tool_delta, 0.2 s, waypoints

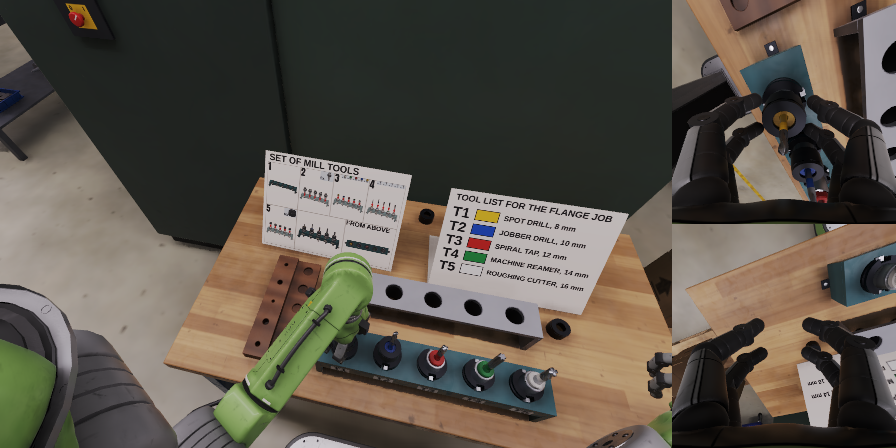R 598 632 123, -1 100 0, -88 0 48, 40, tips 19 -28 147, 18 28 147, -18 28 146, -18 -28 146. L 18 716 247, 0 100 -1, 57 0 82, 48, tips 18 32 146, 18 -32 147, -18 -32 146, -18 32 147. Base. Camera 873, 0 79 62, 100 0 0

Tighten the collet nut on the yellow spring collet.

R500500500500500500501t500499499i500500500m500500500 L500500500500500444501t500500500i500500500m500500500r500500500 B500500500
